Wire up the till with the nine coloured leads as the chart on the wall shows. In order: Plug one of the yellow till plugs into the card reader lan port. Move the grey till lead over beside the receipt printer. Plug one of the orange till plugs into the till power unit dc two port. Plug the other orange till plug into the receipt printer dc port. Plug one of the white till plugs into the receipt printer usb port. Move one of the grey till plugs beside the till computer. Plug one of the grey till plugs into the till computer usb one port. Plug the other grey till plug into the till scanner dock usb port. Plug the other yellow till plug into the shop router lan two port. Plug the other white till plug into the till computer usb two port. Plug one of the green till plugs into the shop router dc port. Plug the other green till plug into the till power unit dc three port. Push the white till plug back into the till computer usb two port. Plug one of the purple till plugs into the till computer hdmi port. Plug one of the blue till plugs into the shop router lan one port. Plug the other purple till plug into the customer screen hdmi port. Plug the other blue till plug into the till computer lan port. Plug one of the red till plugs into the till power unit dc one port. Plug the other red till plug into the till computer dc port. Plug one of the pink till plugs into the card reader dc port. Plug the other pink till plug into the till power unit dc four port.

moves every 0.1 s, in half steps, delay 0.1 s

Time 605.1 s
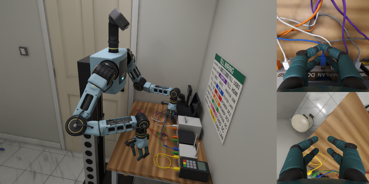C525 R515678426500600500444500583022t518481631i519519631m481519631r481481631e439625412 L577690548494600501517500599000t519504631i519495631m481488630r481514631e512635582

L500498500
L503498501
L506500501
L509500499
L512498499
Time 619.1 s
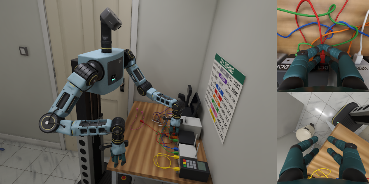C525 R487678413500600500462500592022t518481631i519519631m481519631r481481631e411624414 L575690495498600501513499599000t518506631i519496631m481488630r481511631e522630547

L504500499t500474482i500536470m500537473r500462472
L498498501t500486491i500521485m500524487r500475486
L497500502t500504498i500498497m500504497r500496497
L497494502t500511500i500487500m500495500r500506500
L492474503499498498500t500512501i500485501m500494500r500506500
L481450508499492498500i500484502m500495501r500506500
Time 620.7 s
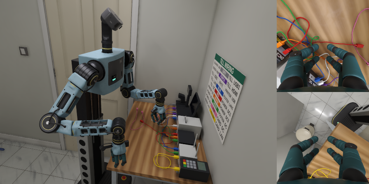C525 R487678413500600500462500592022t518481631i519519631m481519631r481481631e411624414 L546679515501600499416501554019t519518631i519482631m481483631r481518631e486644560

L433510566501398502500
L433510566501398502500
L433512566501398502500
L433514566503398501500e396474494
L436524562503400501500e407470506
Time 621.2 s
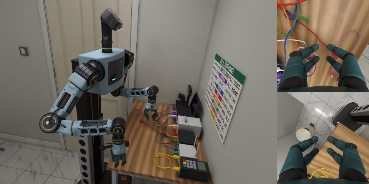C525 R487678413500600500462500592022t518481631i519519631m481519631r481481631e411625414 L533681528500600499401500485019t519518631i519482631m481483631r481518631e464641559

L439532557503404501500e422470520
L451542546501418502500e439474525
L465544534500434500500e460482530
L479532519500460500500e480490524
L490518510500480500500
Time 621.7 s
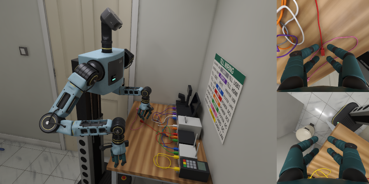C525 R487678413500600500462500592022t518481631i519519631m481519631r481481631e411625414 L523688536500600500424500436019t519518631i519482631m481483631r481518631e452636564

hold
hold
L499500503
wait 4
L501500502
hold
hold
L499500503
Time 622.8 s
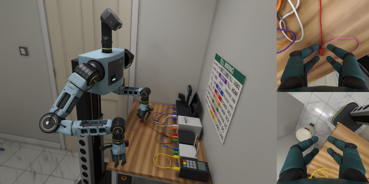C525 R487678413500600500462500592022t518481631i519519631m481519631r481481631e411625414 L523689537500600500425500433019t519518631i519482631m481483631r481518631e452636564

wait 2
L501520502500498500500t500502500i500498500m500498500r500502500
L503540501
L504552502
L504550502500498500500
L501536502
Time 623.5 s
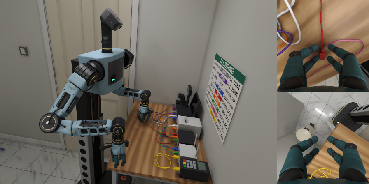C525 R487678413500600500462500592022t518481631i519519631m481519631r481481631e411625414 L524696537500600500426500433023t519520631i519481631m481481631r481519631e452637564

hold
hold
hold
hold
Lt500496500i500504500m500505500r500495500
Lt500495500
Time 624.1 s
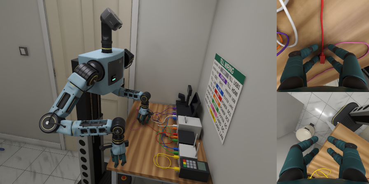C525 R487678413500600500462500592022t518481631i519519631m481519631r481481631e411625414 L524698537500600500426500432022t519519631i519481631m481481631r481519631e453637564

L501504502i500504500r500495500
Lt500495500i500504501m500506500r500495500
Lt500495500i500504500m500506499r500495500
Lt500494500i500505500m500506499r500495500
Lt500494500i500505500m500502500r500495500
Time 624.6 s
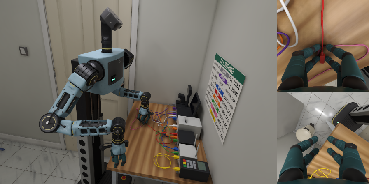C525 R487678413500600500462500592022t518481631i519519631m481519631r481481631e411625414 L524698537500600500426500432010t519514632i519487631m481484632r481512631e453637564

Lt500494499i500505500m500501499r500500499
Lt500493499i500505500r500501499
L499506503i500505500
Lt500497500i500505500m500501500
Lt500500499i500507499
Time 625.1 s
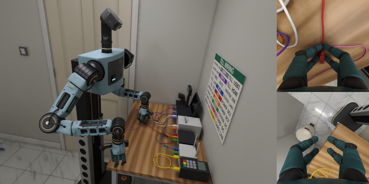C525 R487678412500600500462500592022t518481631i519519631m481519631r481481631e411625414 L524698537500600500426500432001t519509632i519492632m481483631r481512631e453637564

Lt500498499i500504499
Lt500488495i500518491m500516494r500485494
Lt500477488i500532478m500531483r500470482
Lt500471480i500541465m500541471r500461470
Lt500473481r500462471
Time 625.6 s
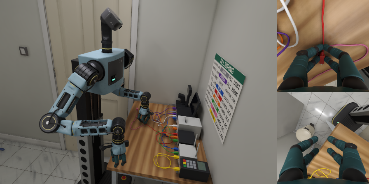C525 R487678413500600500462500592022t518481631i519519631m481519631r481481631e411625414 L524698537500600500426500432000t519506630i519495631m481486630r481509630e453637564

Li500539467
Lt500474482r500463472
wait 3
L497500499
L501482497500506500500
L507456495500516500500
L520434494500538500500
L531424493500562500500
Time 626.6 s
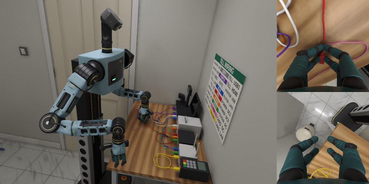C525 R487678413500600500462500592022t518481631i519519631m481519631r481481631e411625414 L524694536500600500423501436000t519505630i519495631m481486630r481509630e454637565

L541434493500580500500
L549448493498590501500
L553462495499594503500
L554468497501596502500
L552472498501596502500
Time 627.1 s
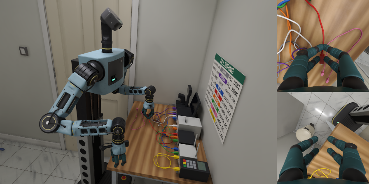C525 R487678413500600500462500592022t518481631i519519631m481519631r481481631e411625414 L533683534500600500401500489000t519505630i519495631m481486630r481509630e470642573

L553474500500596500500
L552478505498596501500
L555486513498596501500
L557492519498596501500
L559496522500596500500
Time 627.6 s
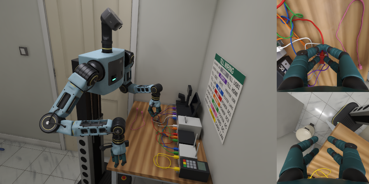C525 R487678413500600500462500592022t518481631i519519631m481519631r481481631e411625414 L545678535500600501416500555000t519505629i519495631m481486630r481509630e488641582

L559498525500596500500
L559500525500596500500
L565504523500596500500
L574510522499596498500
L586522516497588499500
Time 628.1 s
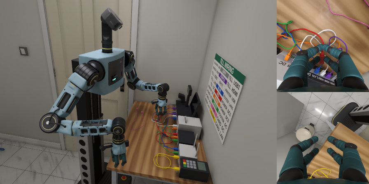C525 R487678413500600500462500592022t518481631i519519631m481519631r481481631e411625414 L558679539500600501471499596000t519505629i519495631m481486630r481509630e503634590

L597538510497576499500
L581552505500554500500
L554558501499532498500
L524544500
L507524500
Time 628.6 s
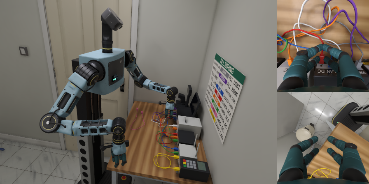C525 R488678413500600500462500592022t518481631i519519631m481519631r481481631e411624414 L574688541499600500514500599000t519505629i519495631m481486630r481509630e514631588

L500508500501502497500
hold
hold
hold
L498500501
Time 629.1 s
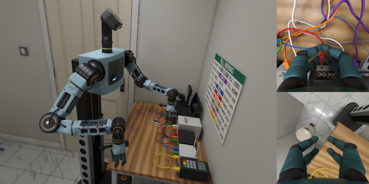C525 R487678413500600500462500592022t518481631i519519631m481519631r481481631e411625414 L574690541500600500516500599000t519505629i519495631m481486630r481509630e514631587

hold
L496500501
hold
hold
hold
hold
